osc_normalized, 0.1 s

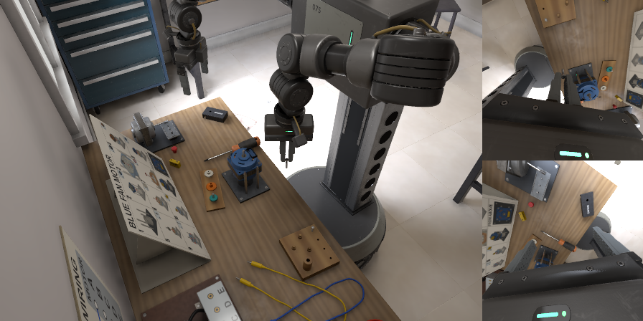R 460 -218 236, 0 0 -100, -82 -58 0, 110. L 414 188 218, 0 1 -100, 82 -57 0, 8. Base. Camera 819 681 895, -33 -59 -74, -85 53 -5

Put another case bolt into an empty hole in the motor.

[0.004, -0.005, -0.040, -0.010, -0.009, -0.052, -1.00, 0.002, -0.148, 0.003, 0.009, 0.001, -0.048, 0.86, 0.000, 0.000, 0.000]
